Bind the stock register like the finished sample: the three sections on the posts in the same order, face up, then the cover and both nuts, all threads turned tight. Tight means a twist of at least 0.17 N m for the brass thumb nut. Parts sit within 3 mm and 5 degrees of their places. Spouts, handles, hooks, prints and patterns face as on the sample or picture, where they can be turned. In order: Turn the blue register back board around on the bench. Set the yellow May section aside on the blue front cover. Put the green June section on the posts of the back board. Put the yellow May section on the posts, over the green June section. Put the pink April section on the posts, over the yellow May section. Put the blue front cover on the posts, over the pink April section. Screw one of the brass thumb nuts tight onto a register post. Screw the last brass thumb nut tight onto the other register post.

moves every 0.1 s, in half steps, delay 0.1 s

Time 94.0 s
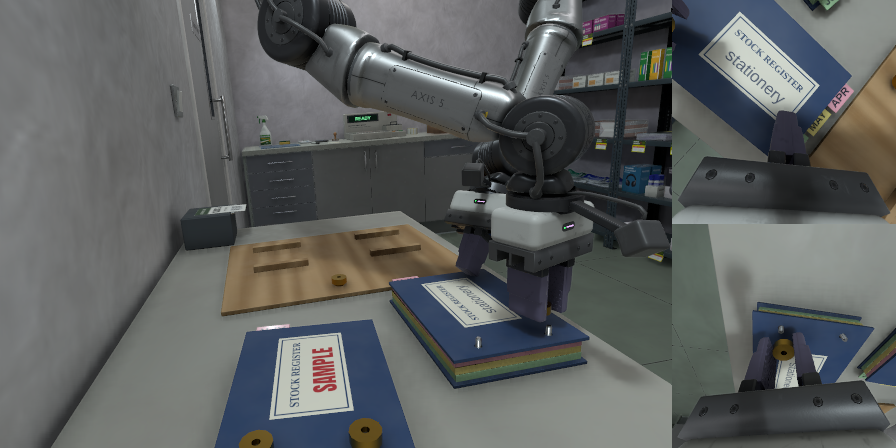C514 R547558351500600500413500451024e490476397 L540561388457581460433500574000e593459443

hold
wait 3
R500500496
R503502492
R507504487
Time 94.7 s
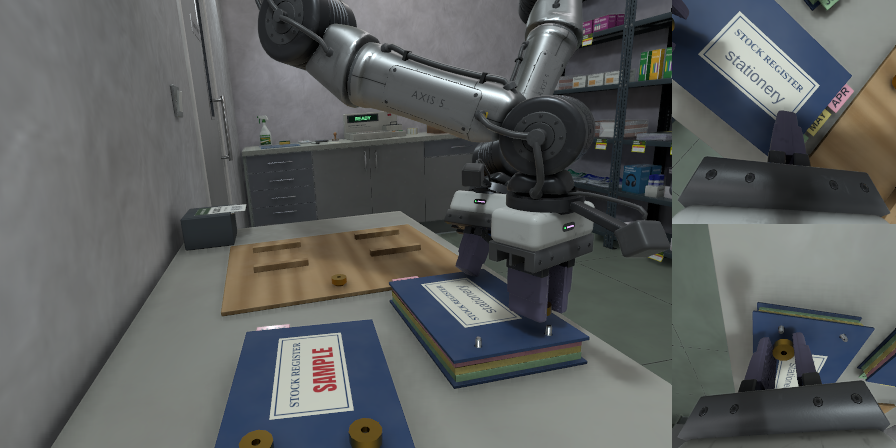C514 R547559350500600500413500451024e490476397 L540561388457581460433500574000e593458442

R509504487
R505504490
R502506496
R500510500
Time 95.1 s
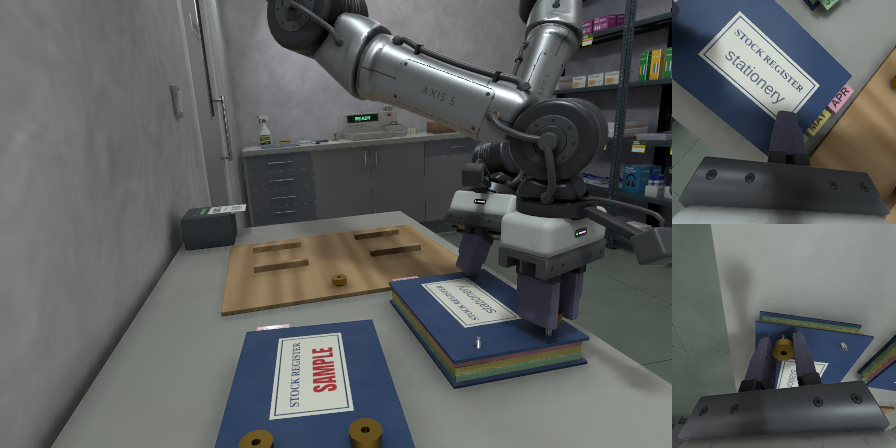C514 R549559348500600500413500451024e494473394 L540561388457581460433500574000e592458442

R500512500
R498512500
R498510500
hold
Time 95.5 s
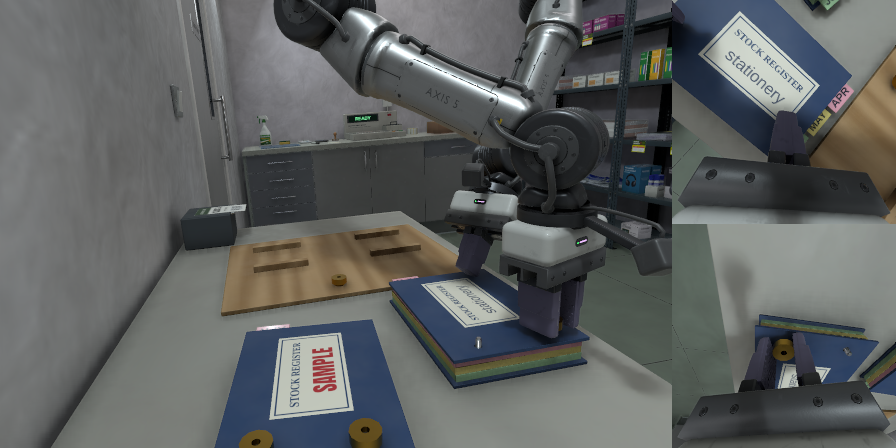C514 R549562348500600500413500451024e497471393 L540561388457581460433500574000e592458442

hold
hold
R498504502500526500500
R498504502500554500500
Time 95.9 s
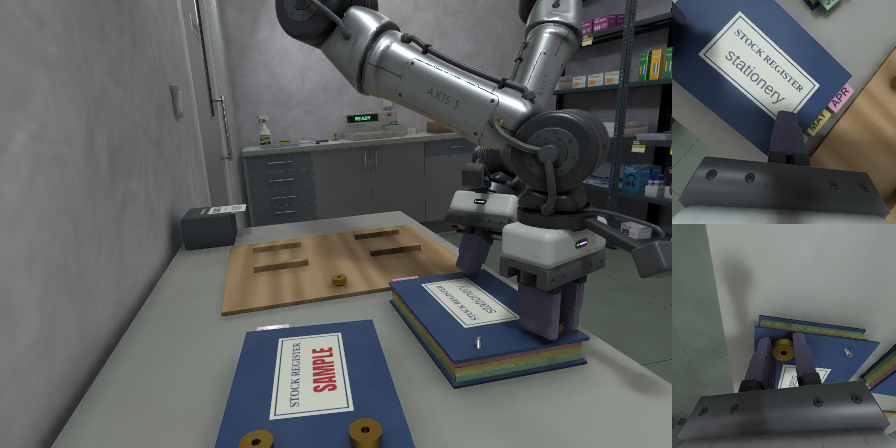C514 R549562348500600500412500452024e497471393 L540561387457581460433500574000e592458442

R498504502500582500500
R498504500500598500500
R498504500500608500500
R498504500500610500500
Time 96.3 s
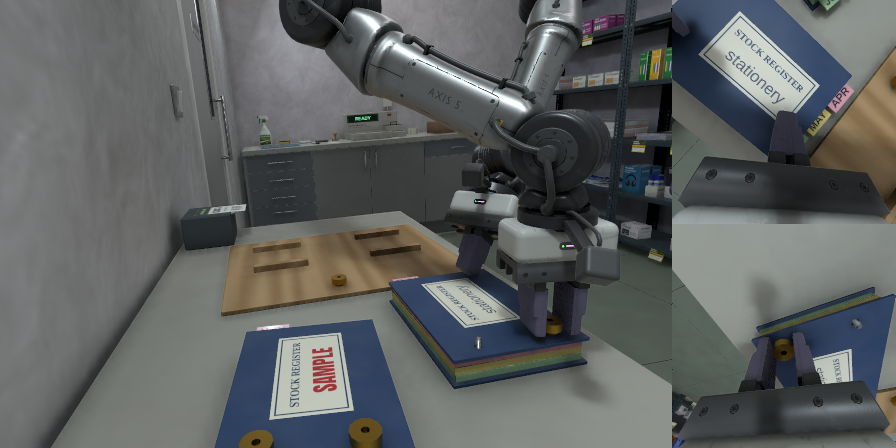C514 R549562348500600500400500510024e498471394 L540561387457581460433500574000e592458442

R496504502500610500500
R496504502500610500500
R496504502500612500500
R496504502500612500500
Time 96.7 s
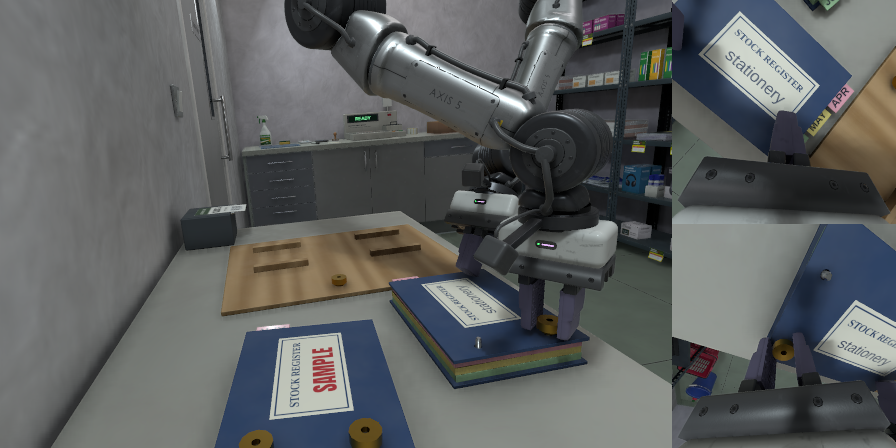C514 R549562348500600500436500577024e499471395 L540561387457581460433500574000e592459442

R496504502500610500500
R496504502500610500500
R496504502500610500500
R496504504500610502500
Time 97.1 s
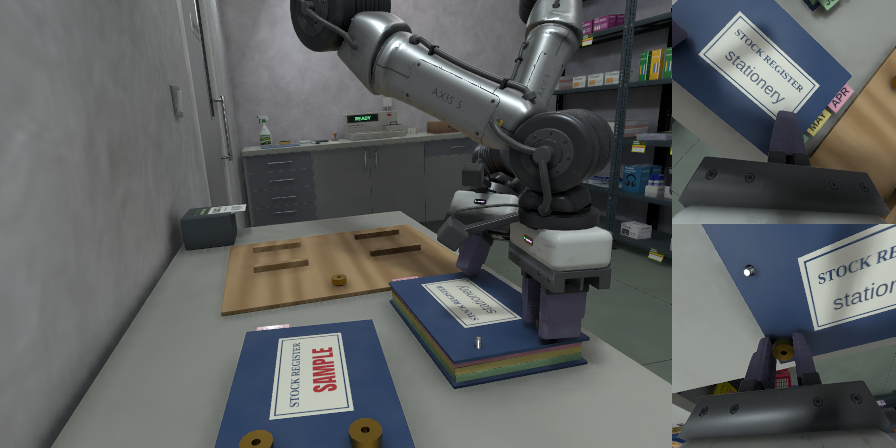C514 R549562348500600500508500600024e501471396 L540561387457581460433500574000e592459442

R496504504500612502500
R496504504500612500500
R496502504500612500500
R496502504500610500500
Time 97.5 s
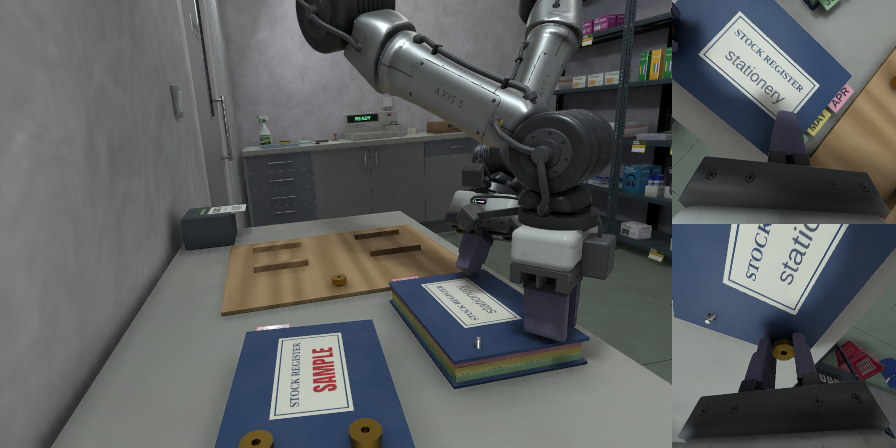C514 R549562347500600500576500565024e503471397 L540561387457581460433500574000e592458442

R496502504500610500500
R496502504500610500500
R498502504502612500500
R497502506502610500500
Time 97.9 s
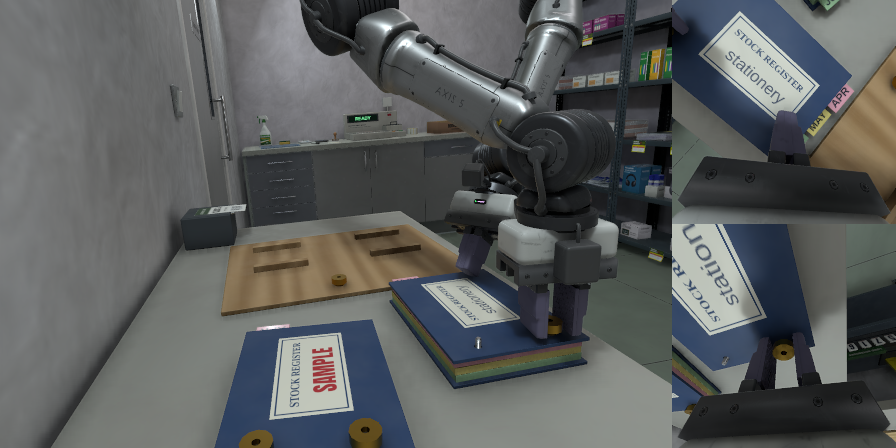C514 R549562347500600499600500493024e504470399 L540561387457581460433500574000e592458442

R497502506500610500500
R498502504500612500500
R498502504502612500500
R500502504500610500500
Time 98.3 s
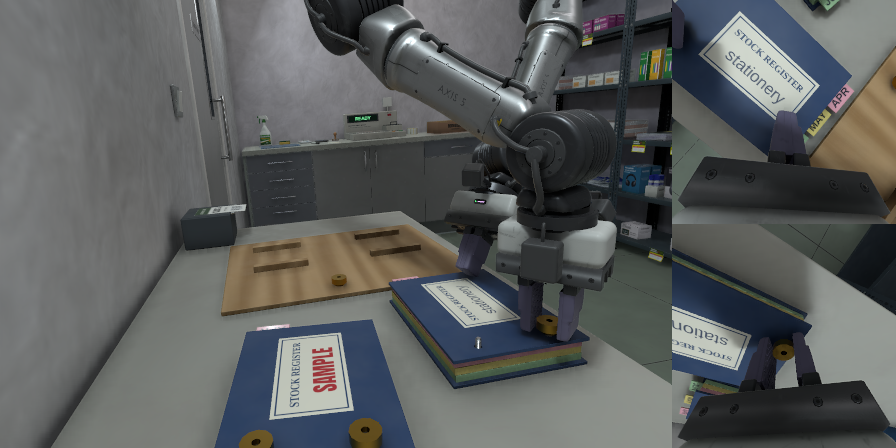C514 R549562347500600500566500425024e506470400 L540561387457581460433500574000e592458442

R500502504500610500500
R500502504500610500500
R500502504500610500500
R500502504500606500510
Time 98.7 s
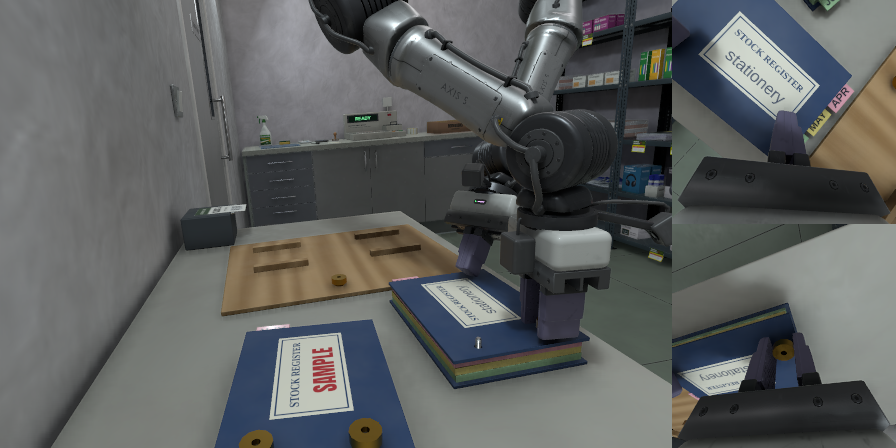C514 R549562348499600500495500400024e507469400 L540561387457581460433500574000e592458442

R500502502500580500509
R500502502500548500500
R498502502500522500500
hold
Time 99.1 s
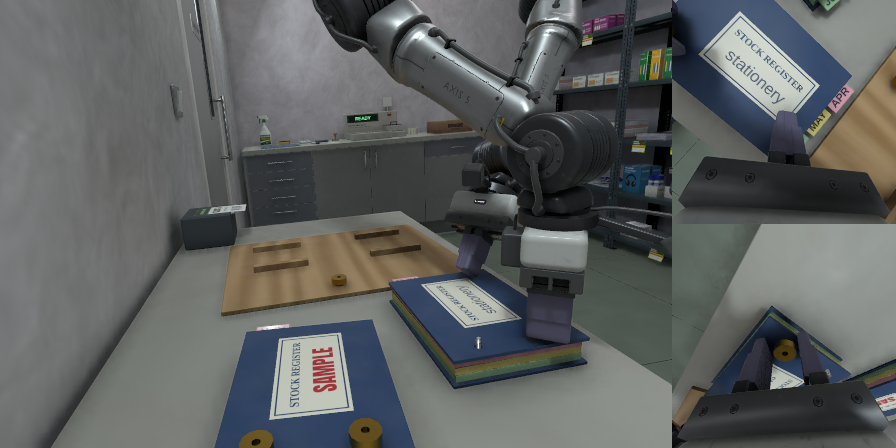C514 R549562348499600500449500414033e509468400 L540561387457581460433500574000e592459442

hold
hold
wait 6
R498500500500470500500
R498500500500438500500
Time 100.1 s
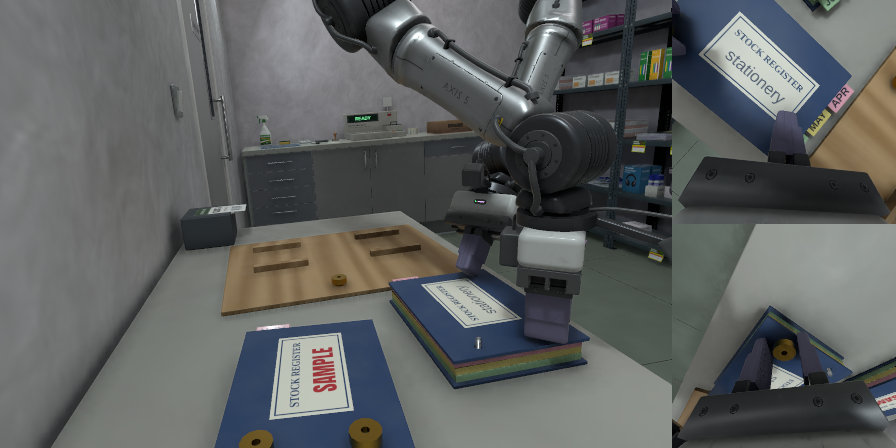C514 R549562348499600500448500414033e509468400 L540561387457581460433500574000e592459442

R498502502500412500500
R498502502500398500500
R498500500502392500500
R500500500502390500500
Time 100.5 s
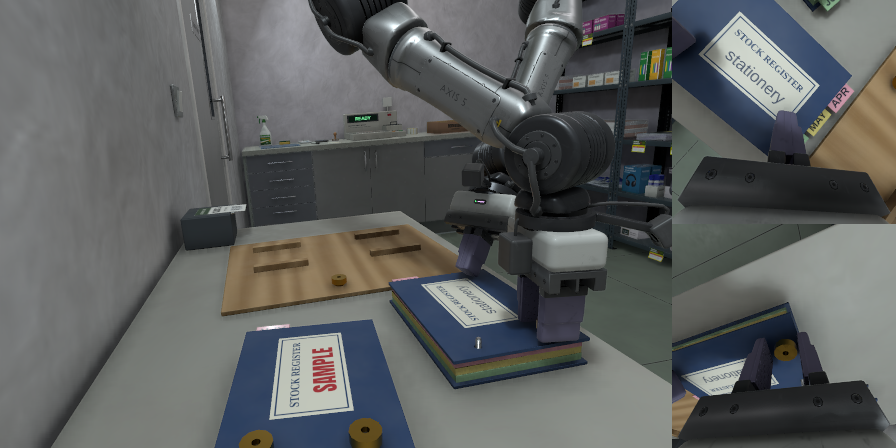C514 R548563348499600500511500401033e507469401 L540561387457581460433500574000e592459442

R500500500500390498500
R498502502500390498500
R498500500500390500500
R500500500500390500500
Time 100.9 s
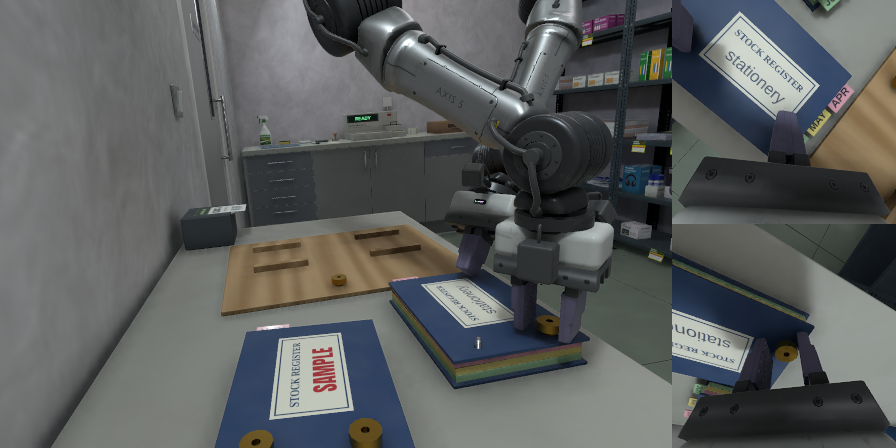C514 R548563348500600500571500430033e505470400 L540561387457581460433501574000e592459442

R500500502500390500500
R498500502500390500500
R498500500500390500500
R498502500500390500500
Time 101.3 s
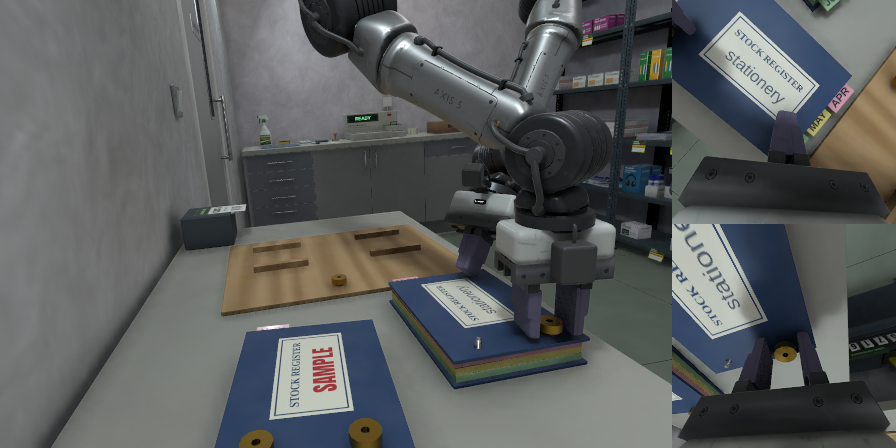C514 R549562348500600500599500510033e504471399 L540561387457581460433501574000e592459442

R500502500500388500500e499496494
R500500500500390500500
R500498500500390500500
R496500500500390502500
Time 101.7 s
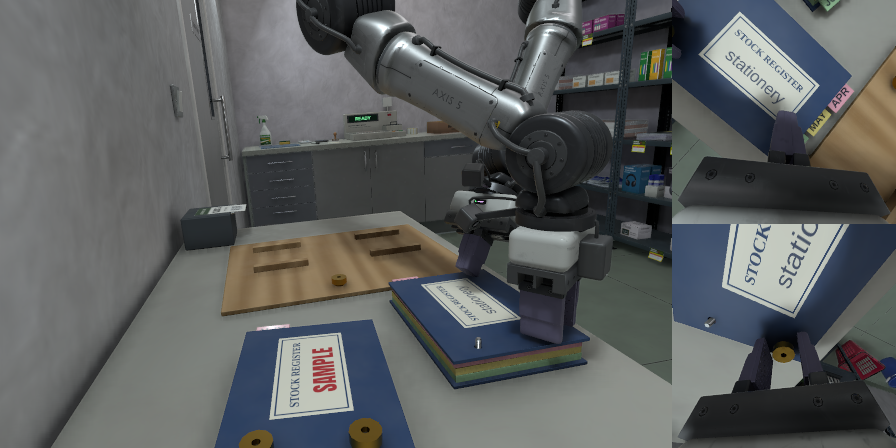C514 R549562348500600500563500578033e503471398 L540561387456581460433500574000e592458442

R498502502500390502500
R500500502502390500500
R500500500502390500500
R498500500500390500500
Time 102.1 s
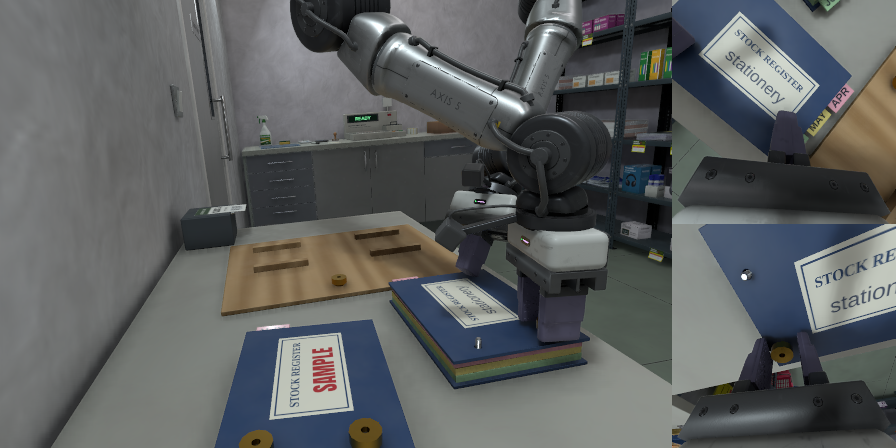C514 R549562348500600500499500600033e501471397 L540561387457581460433501574000e592458442

R500500502500390500500
R498502502500390500500
R500500498500390500500
R498500500502390500500
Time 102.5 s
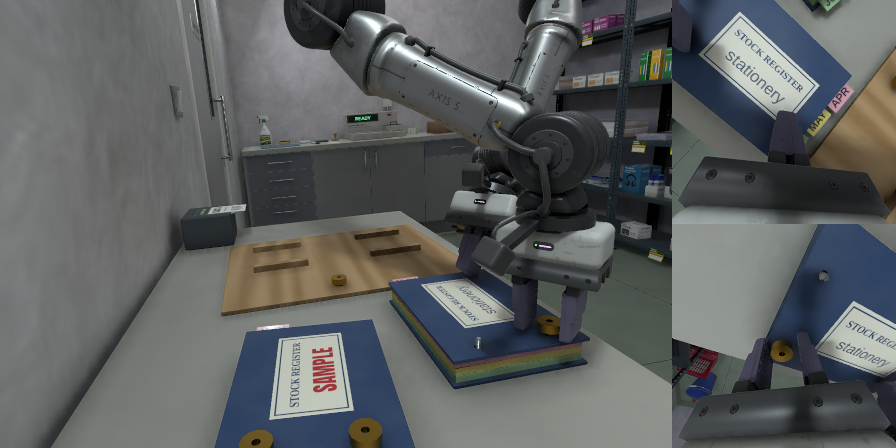C514 R548562348500600500422500563033e499471395 L540561387457581460433501574000e592458442

R500500502502390500500
R498502502500390500500
R498502500500390500500 L500510504
R498500500500396500486
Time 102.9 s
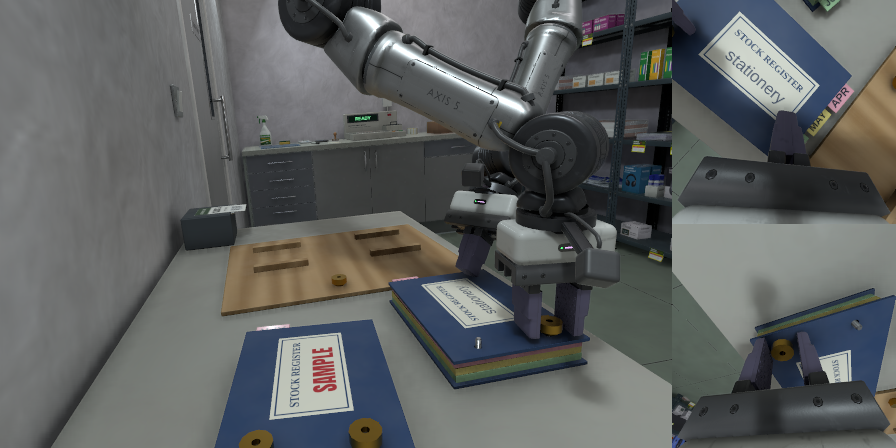C514 R548563348499600500401499489033e498471393 L540561387456581460433501574000e592458442

R500500500500424498500
R500504502500456500500
R500504502500482500500
R502502500500498500500
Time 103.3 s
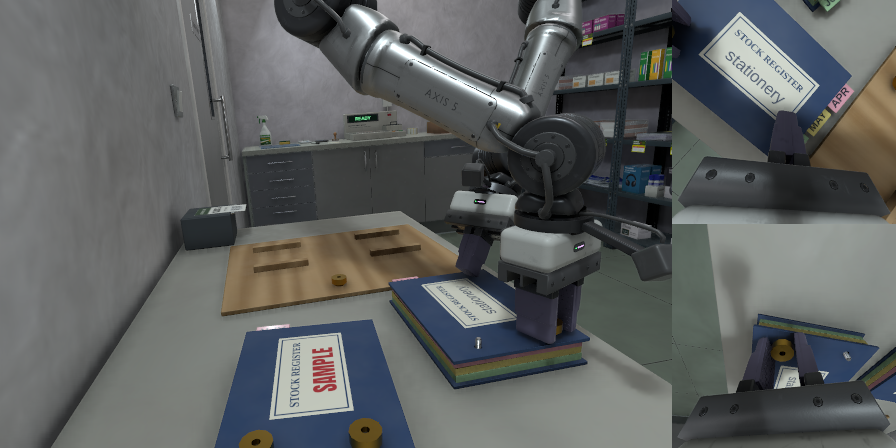C514 R549563348500600500417500445024e497471392 L540561387456581460433501574000e592459442

R498502500500526500500
R498500500500554500500
R498500500500582500495 L500510504502500500500
R498502500500602500500
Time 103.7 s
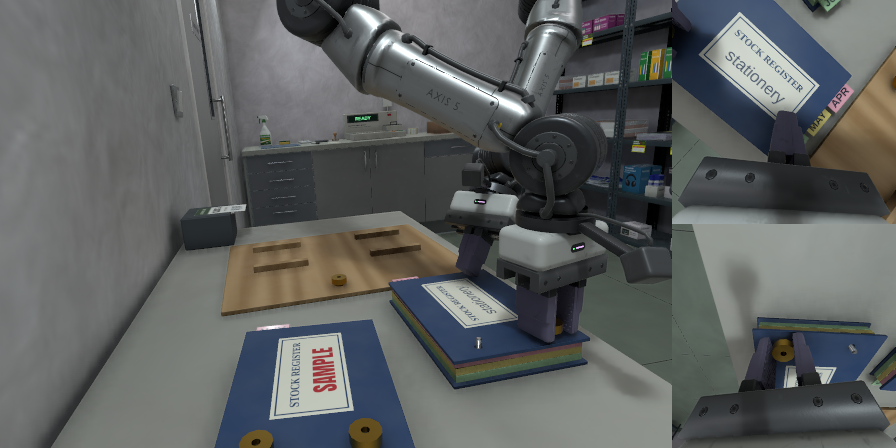C514 R549563348500600500406500466023e497471392 L540561387456581460433501574000e592459442

R498500500500610500500
R496500500500612500500
R496500500500612500500
R496500500500610500500
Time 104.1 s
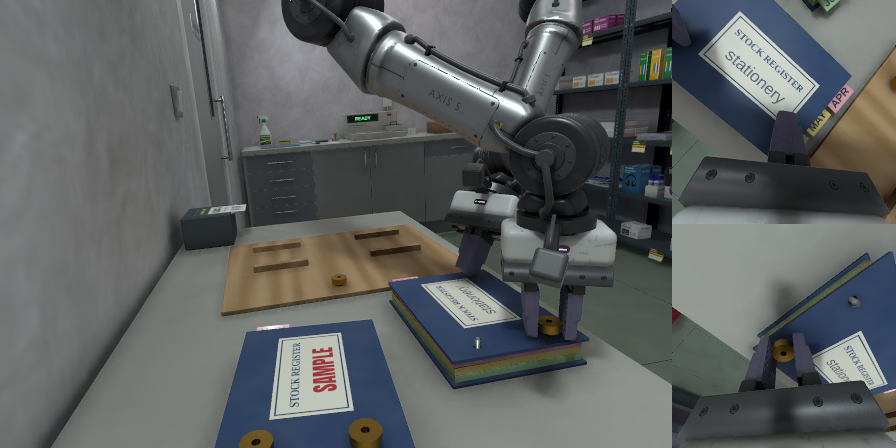C514 R549563348500600500409500542023e499471393 L540561387456581460433500574000e592458442

R496500500500610500500
R496500500500612500500
R498500502500612500500
R498500502500610500500
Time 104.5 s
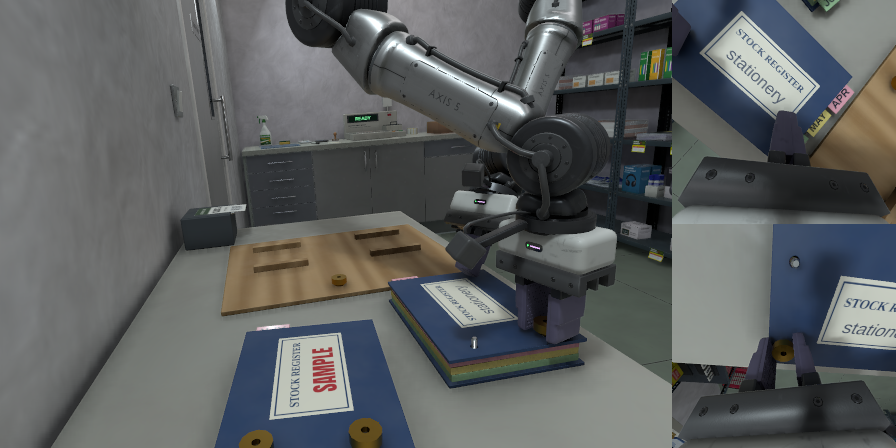C514 R549563348500600500466500594023e500471395 L540561387456581461433500574000e592458442

R498500504500610500500
R500500504500612500500
R500502504502612500500
R499502506502610500500
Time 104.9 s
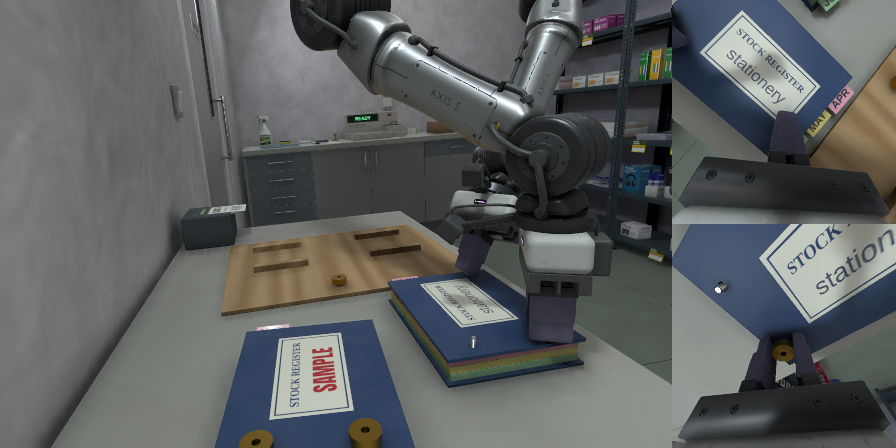C514 R548563347500600499542500591023e501471396 L540561387456581461433500574000e592458442

R499500506502610500500
R501500508502612500500
R501500508502612500500
R501500508502610500500
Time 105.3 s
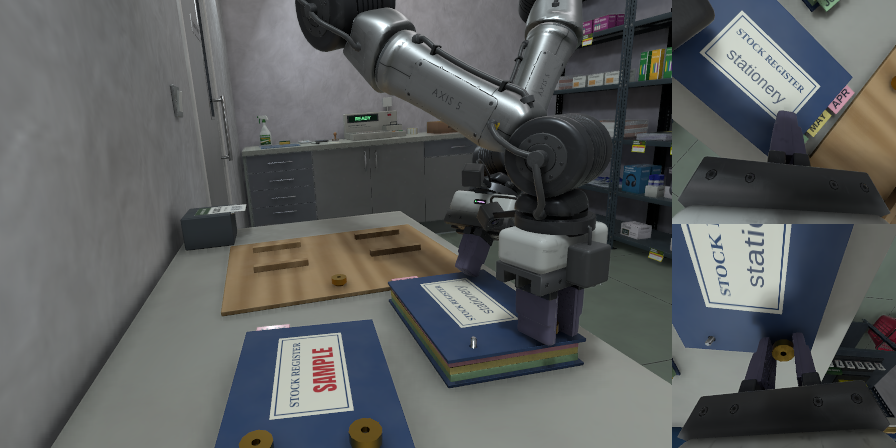C514 R548563347500600499594500534023e503470397 L540561387456581461433500574000e592458442

R503500508502612500500
R503500508502612500500
R503500508500610500500
R503500508500610500500
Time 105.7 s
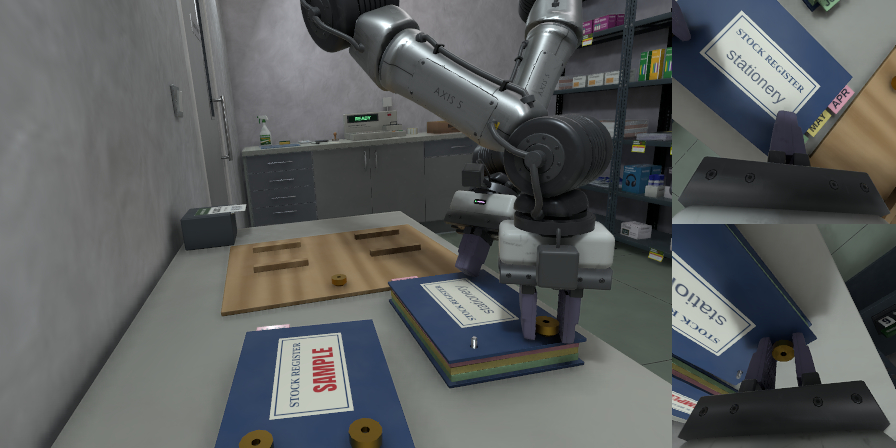C514 R548563347500600500590500457023e504470398 L540561387456581461433500574000e592458442

R503500508500612500500
R505500507502612498500
R505500507500610498500
R506500505500610498500
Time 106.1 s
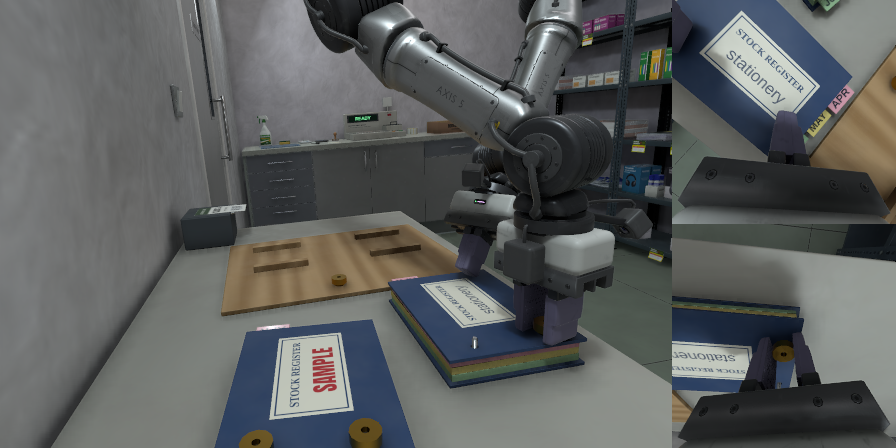C514 R548563347500600500533500406023e506469399 L540561387456581461433500574000e592458442

R502500504500612500500
R502500504500606500510
R502500504500578500500
R502500504500548500500
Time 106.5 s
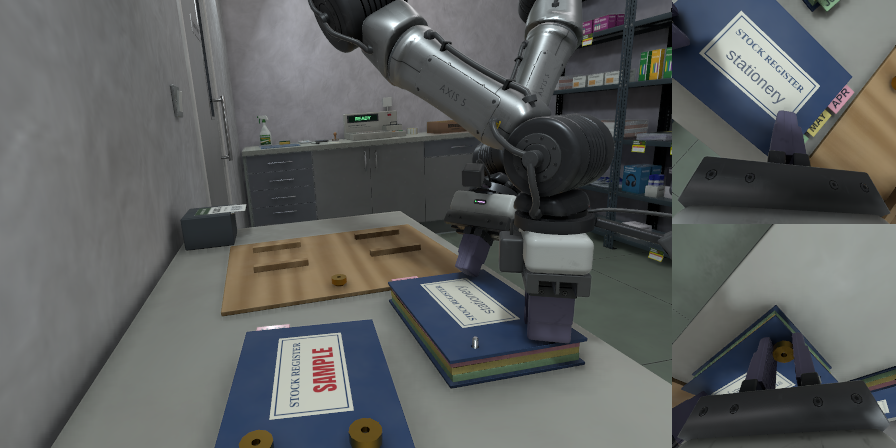C514 R548563348500600500460500409022e507468399 L540561387456581461433500574000e592458442

R502500504500522500500
hold
hold
R500500500
hold
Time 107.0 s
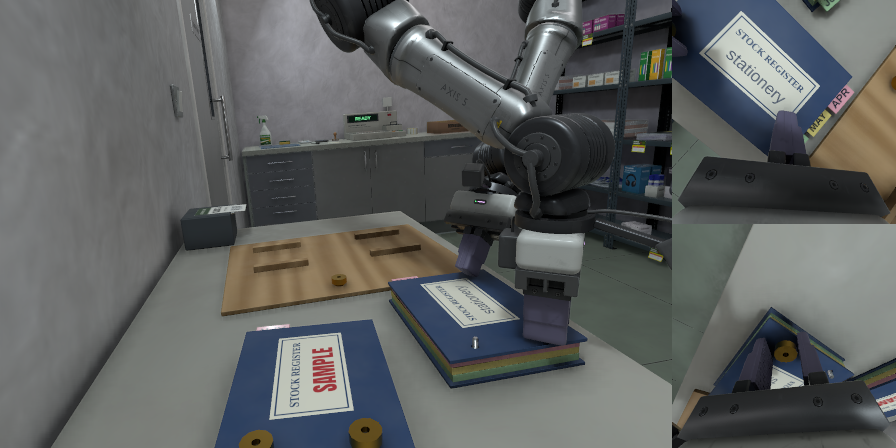C514 R548563348500600500447500415032e508468400 L540561387456581460433500574000e592458442

hold
hold
R498500502500470500500
R498500502500436500500
R498502502502410500500
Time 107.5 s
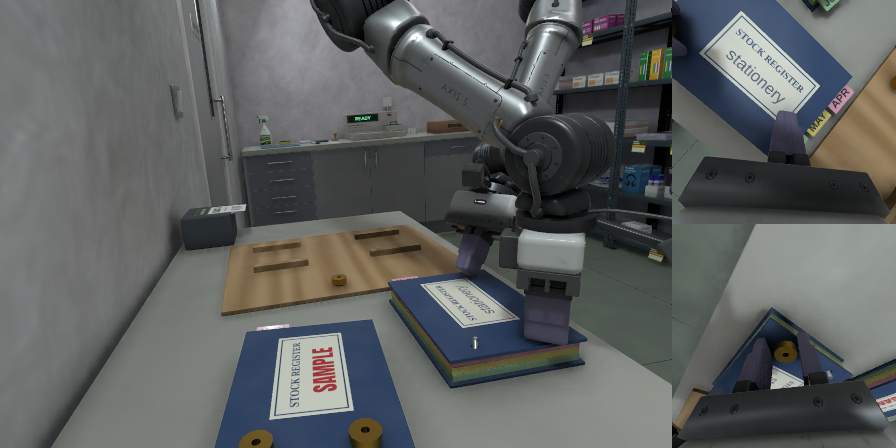C514 R549563348500600500453500412032e508468400 L540561387456581461433500574000e592458442

R500502500502398500500
R500500500500392500500
R500500502500392500500
R498502502502390500500
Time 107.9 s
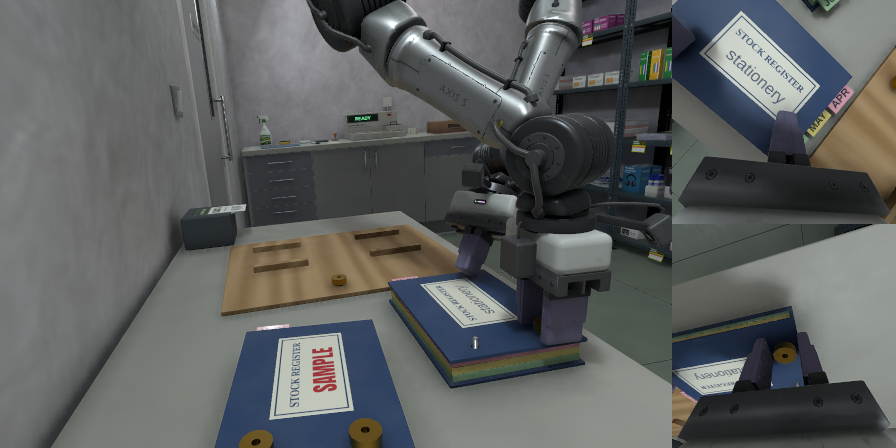C514 R549563348500600500520500402032e506469399 L540561387456581461433500574000e592458442

R498500500500390500500
R500500500500390500500
R500502504500390500500e500502500
R500500498500390500500
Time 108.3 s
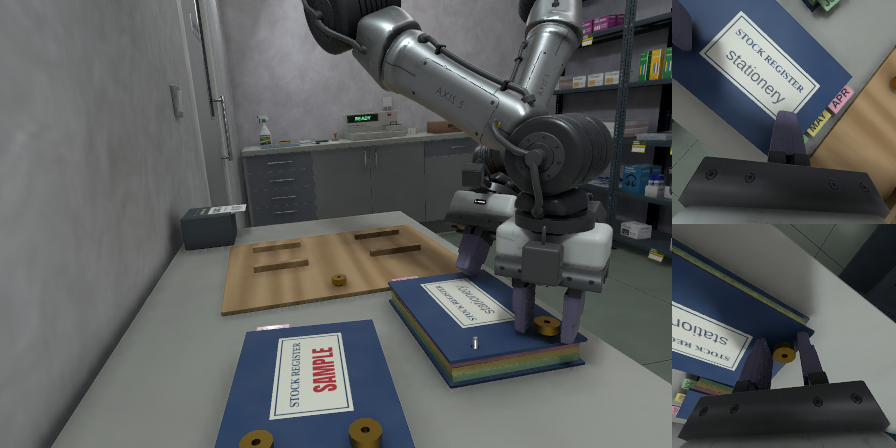C514 R548563348499600500583500445032e505470399 L540561387456581460433500574000e592458442

R500500500502390500500
R498500500502390500500
R498498500500390500500
R500500504500390500500
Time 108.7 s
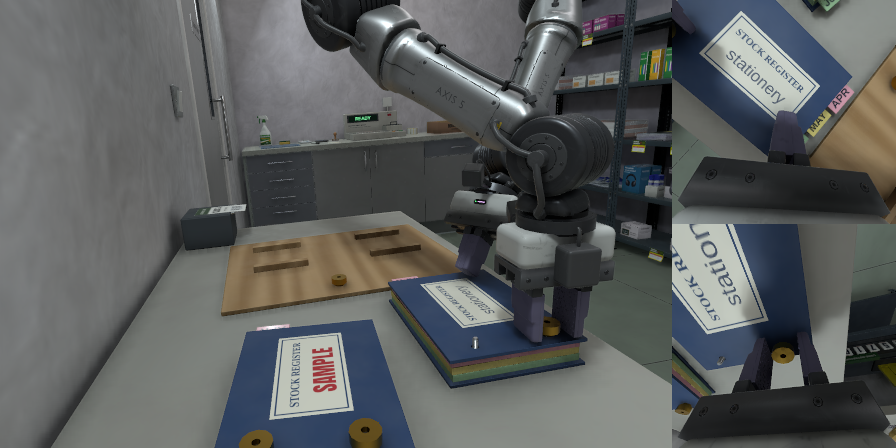C514 R548563348500600500598500520032e504469397 L540561387456581461433500574000e592458442

R500502502500390500500
R498502500502390500500
R498500500502390500500
R500500502500390500500
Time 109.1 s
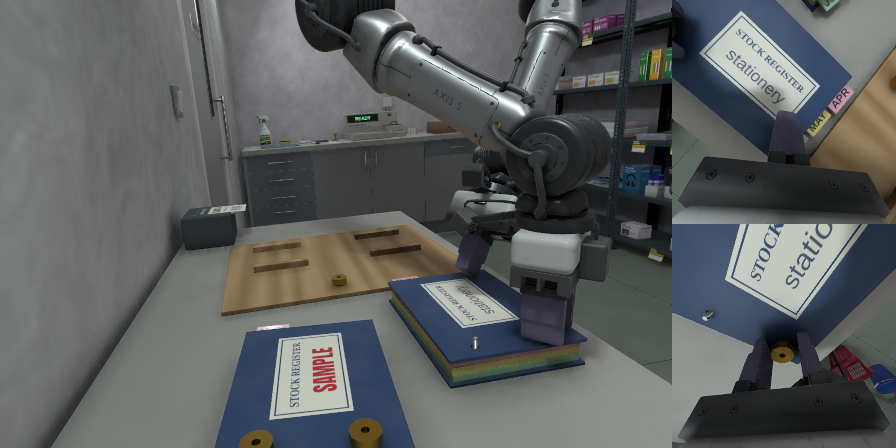C514 R548563348500600500555500583032e502470397 L540561387456581460433500574000e592458442

R500500502500390500500
R498502502500390500500
R500500500500390500500
R500500502500390500500
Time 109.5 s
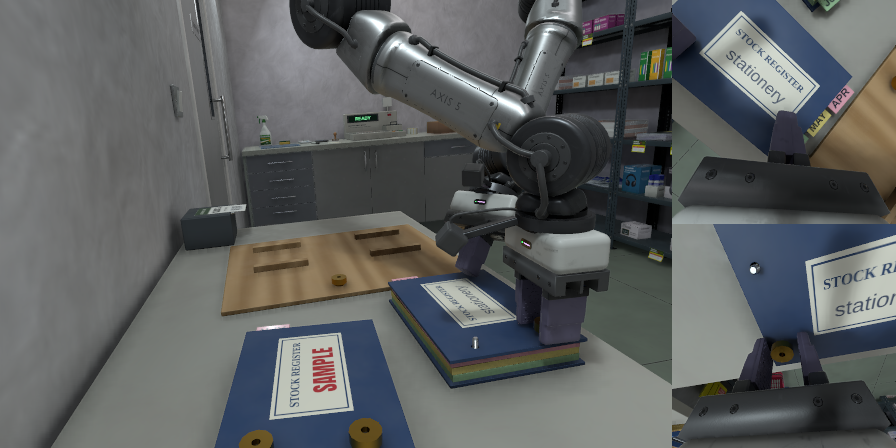C514 R548563348500600500480500598032e501470396 L540561387456581461433500574000e592458442

R500500500502392500500
R498502500502390500500
R500500500500390500500
R500500502500390500500
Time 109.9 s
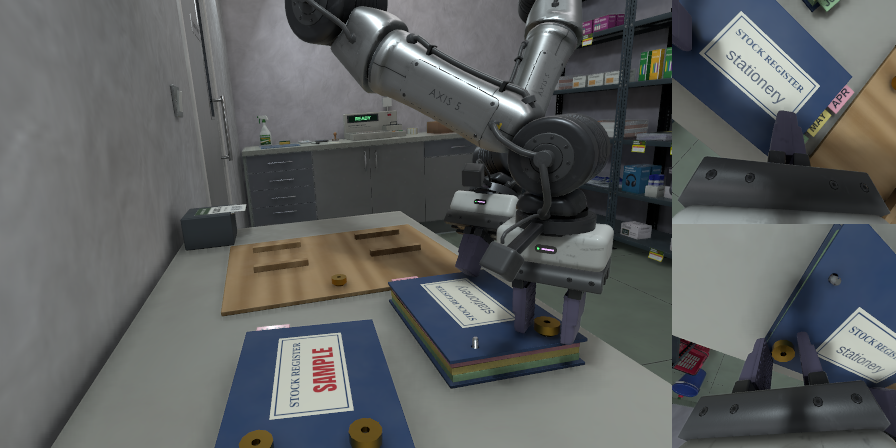C514 R548563348499600500417499556032e500470394 L540561387456581461433500574000e592458442

R500500502500390500500
R498500500500390498500
R498502502502396500486
R498502502502424500500
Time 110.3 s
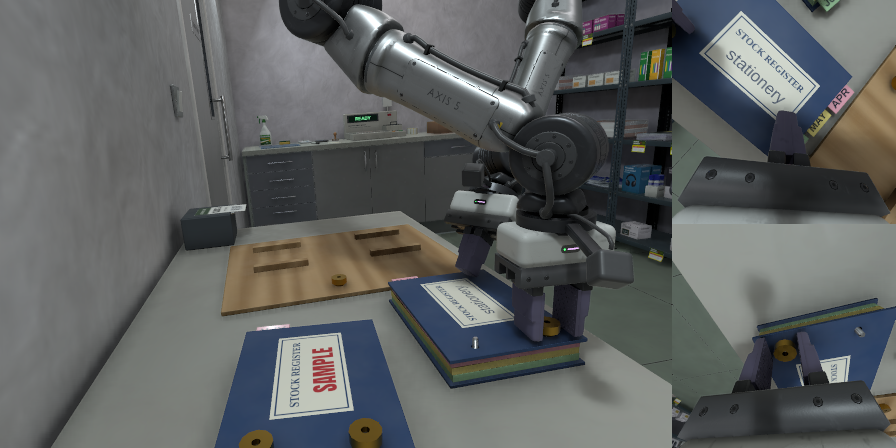C514 R549563348500600500402500481032e498471393 L540561387456581461433500574000e592458442

R502498500500458500500
R498500502500482500500
R502502504500498500500
R502502504500526500500
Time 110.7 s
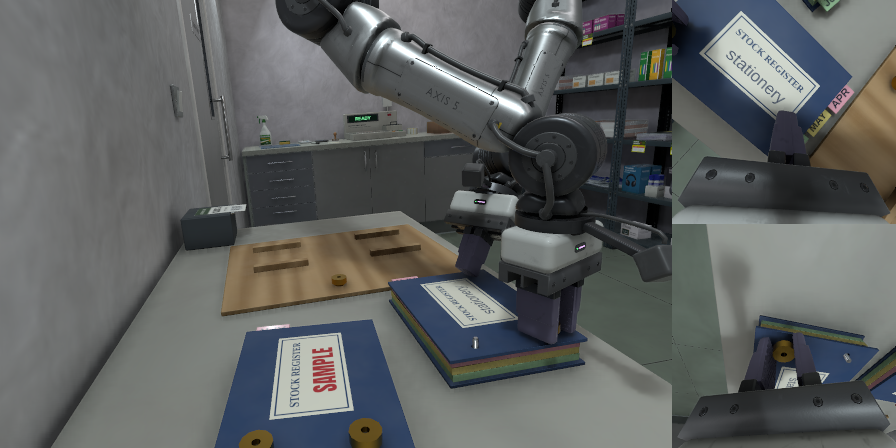C514 R548563347500600500416500446024e497470392 L540561387456581461433500574000e592458442

R502502504500554500500
R502502504500582500500
R502502504500602500500
R502500504500612500500
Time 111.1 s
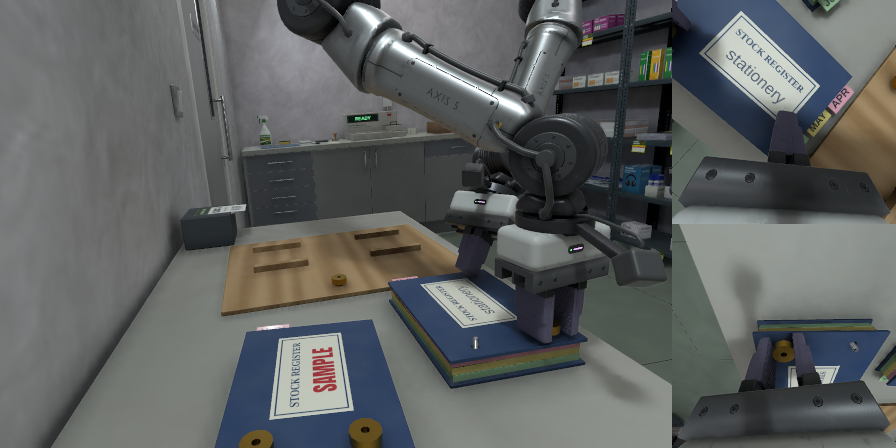C514 R548563348500600500403500476023e498470392 L540561387456581461433500574000e592458442

R502500504500612500500
R502500504500612500500
R500500504500612500500
R500500504500614500500
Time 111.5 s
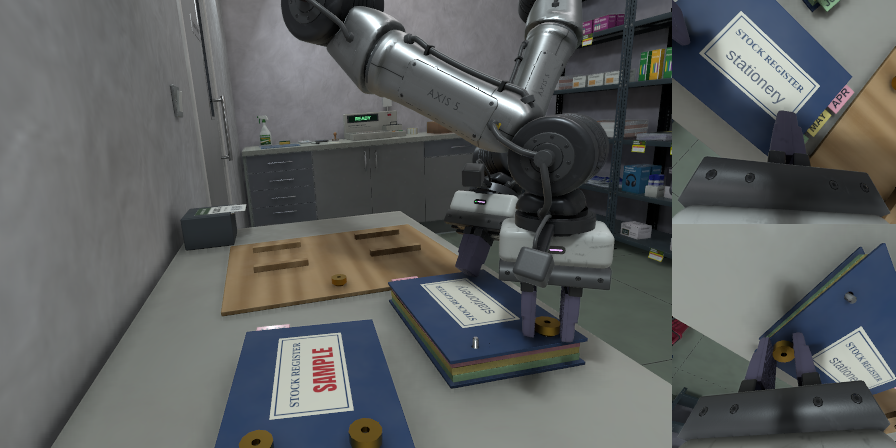C514 R548563348500600500414500550023e499470394 L540561387456581461433500574000e592458442

R500500504500614500500
R500500504500614500500
R500500504500612500500
R500500504500612500500
